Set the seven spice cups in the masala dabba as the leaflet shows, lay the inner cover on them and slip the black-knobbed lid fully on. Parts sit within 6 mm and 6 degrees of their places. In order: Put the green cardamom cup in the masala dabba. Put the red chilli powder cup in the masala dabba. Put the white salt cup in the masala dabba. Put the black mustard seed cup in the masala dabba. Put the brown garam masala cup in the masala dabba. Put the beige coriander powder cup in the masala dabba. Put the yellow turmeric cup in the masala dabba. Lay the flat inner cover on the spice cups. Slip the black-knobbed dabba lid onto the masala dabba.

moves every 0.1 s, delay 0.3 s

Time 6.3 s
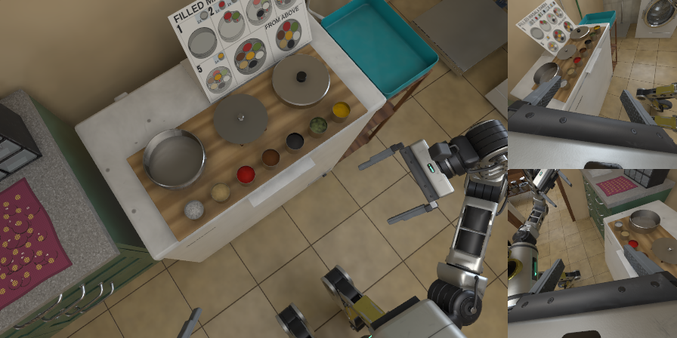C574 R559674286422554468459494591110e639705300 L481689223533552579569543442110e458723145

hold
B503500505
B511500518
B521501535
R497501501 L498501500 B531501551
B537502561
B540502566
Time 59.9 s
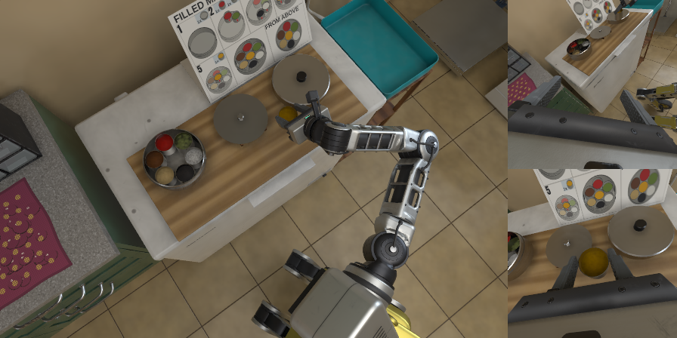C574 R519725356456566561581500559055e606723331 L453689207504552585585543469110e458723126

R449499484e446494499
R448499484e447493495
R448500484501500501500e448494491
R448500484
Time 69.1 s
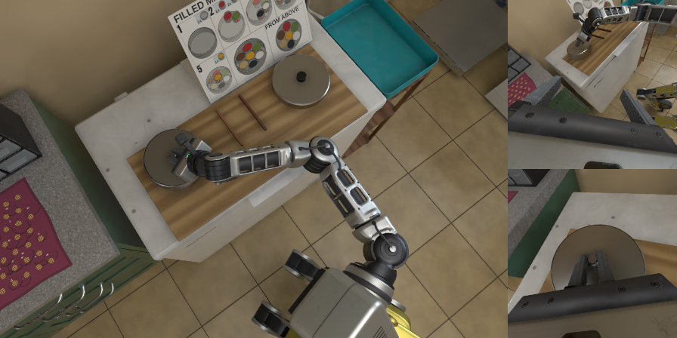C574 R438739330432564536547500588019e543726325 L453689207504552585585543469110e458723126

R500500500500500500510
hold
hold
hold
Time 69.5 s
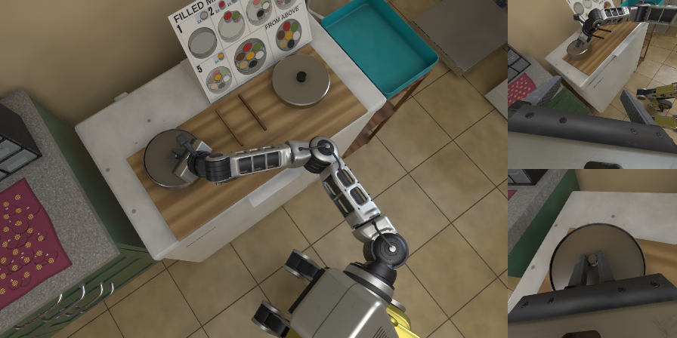C574 R438740330432563536547500588019e543727325 L453689207505552585585543469110e458723126

R500499500
R501492500500501500500
R504484502500502500500
R517484512500504500500
R532489524500505500525
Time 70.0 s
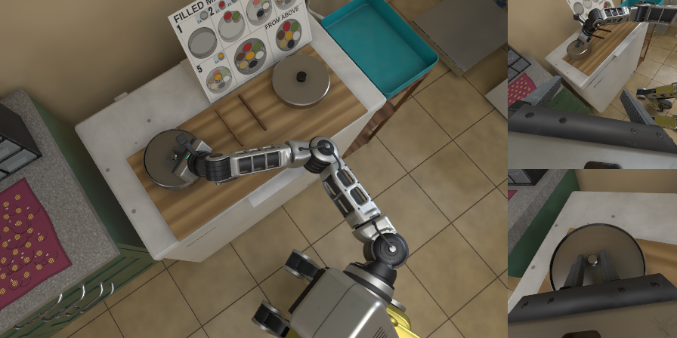C574 R438740330432563537547500588029e543726325 L453689207505552585585543469110e458723126

R541494531500506500500
R544498531500506500500
R544501531500505500500
R544501532500505500500
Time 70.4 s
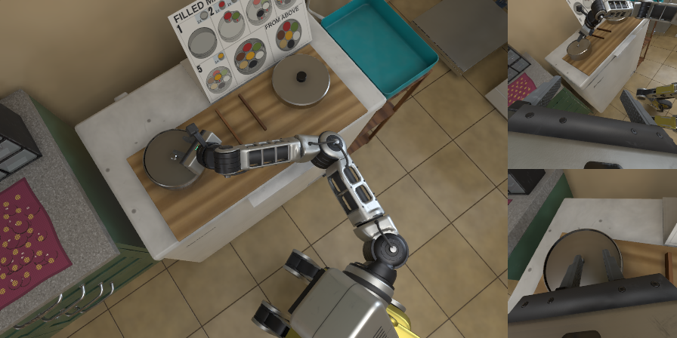C574 R448734337434563541553500585052e548724328 L453689207505552585585543469110e458723126

R543500532500506499500
R543500531499506499500
R544500531499505500500
R544500532500505500500
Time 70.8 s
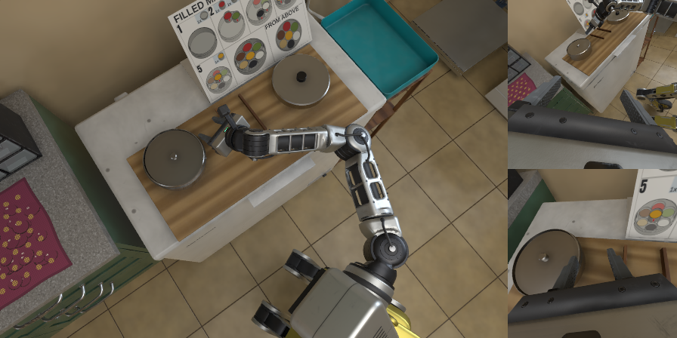C574 R467734351437563546559500580054e566726334 L453689207505552585585543469110e458723126

R544500532500506500500
R543500531500506500500
R544500531500505500500
R544501531500505499500
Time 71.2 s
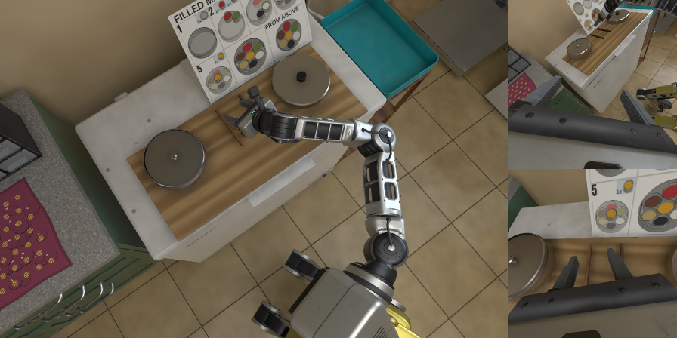C574 R486734364442563551566500575054e583726335 L453689207505552585585543469110e458723126

R544501532500506499500
R544502531500506500500
R544503531500506500500
R543504531500505500500
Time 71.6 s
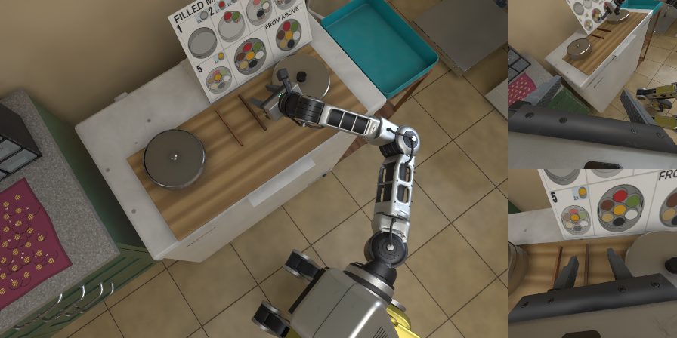C574 R505734378446563555572500570054e599726333 L453689207505552585585543469110e458723126

R540505529500505500500
R536505525500505500500
R526504518
R516503511500502500500
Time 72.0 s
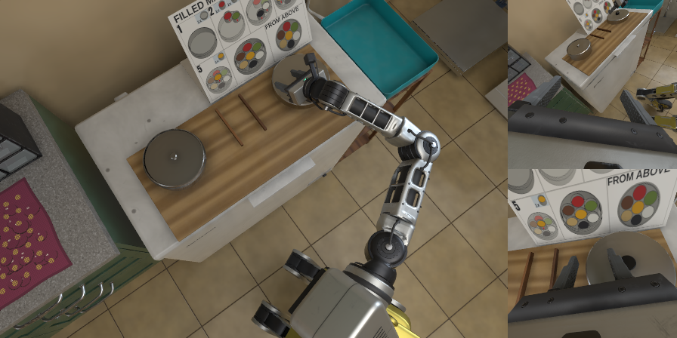C574 R524735391451563560577500564054e611725329 L453689207505552585585543469110e458723126

R508501506
R503501502
R501500501
hold
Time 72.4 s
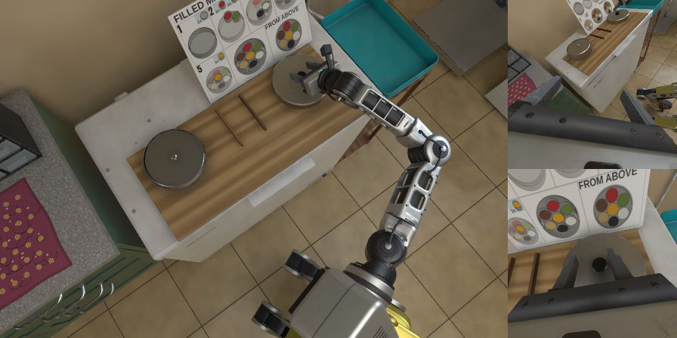C574 R534737398453563562580500560054e617723326 L453689207505552585585543469110e458723126

R500500500
hold
R500501500
R501505501
R502511501
R502515501
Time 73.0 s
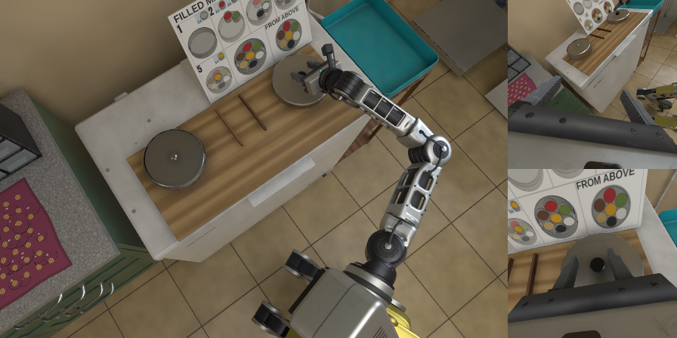C574 R534737398453563562580500560054e617723326 L453689207504552585585543469110e458723126

R502516501
R501513500
R500508499
R500505500
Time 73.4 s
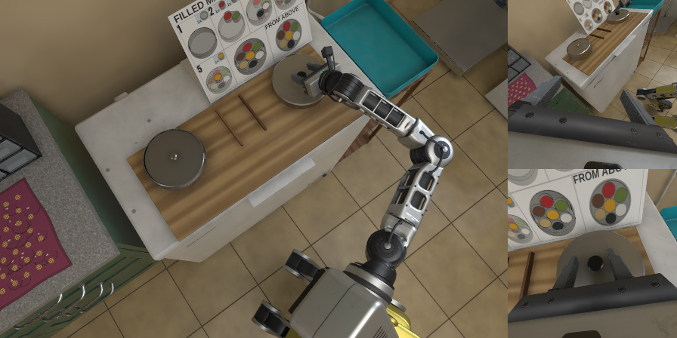C574 R535741399453563562580500560054e618723325 L453689207505552585585543469110e458723126

hold
R501501500
R500500499500500500460
R500500500500500500460
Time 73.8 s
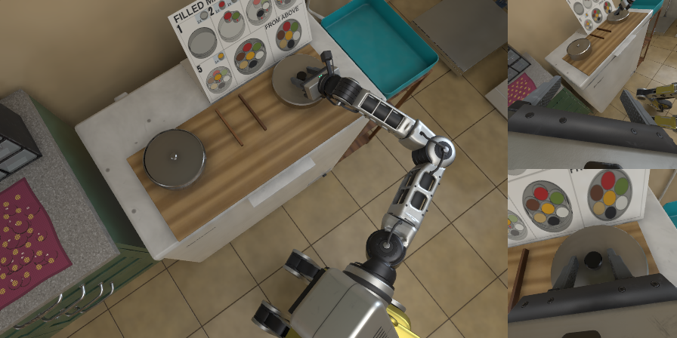C574 R535745399453563562580500560054e619723325 L453689207505552585585543469110e458723126

R500500500500500500467
hold
hold
hold
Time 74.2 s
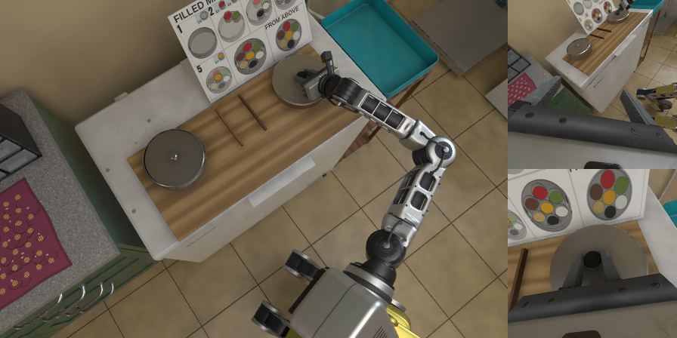C574 R535745399453563562580500560031e619723324 L453689207505552585585543469110e458723126

R499491500500499500500
R498480499500498500500
R493465494500495500500
R486456488500492500500
R475461480501491500500
R465474472501491500500
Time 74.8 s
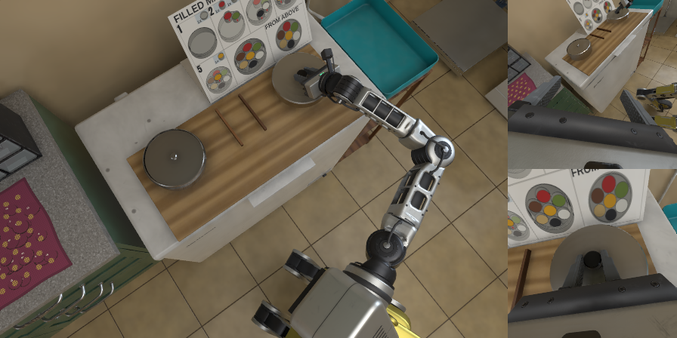C574 R535742399453564561579500561031e619723325 L453689207504552585585543469110e458723126

R459486467500492500500
R457494465500493501500
R456499464500493501500
R456500464500493500500
